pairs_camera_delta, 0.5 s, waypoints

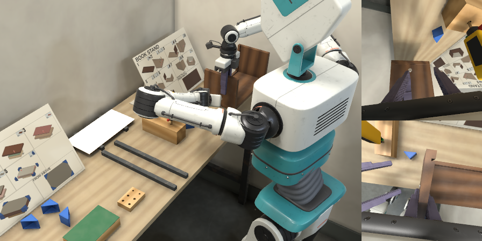R 191 -131 1775, -1 81 59, 57 -48 67, 16. L 115 -88 1736, 17 -5 98, -98 -10 17, 71. Base. Camera 1947, 0 -81 -59

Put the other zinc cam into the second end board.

R: position x=+1 y=-3 z=-2 rotation rx=+2.4 ry=+0.7 rz=-1.0 grip=-16 | L: position x=-26 y=-33 z=-30 rotation rx=-11.3 ry=-8.4 rz=-47.4 grip=+4 | base forward=+0 left=+0 turn_left=+0.0
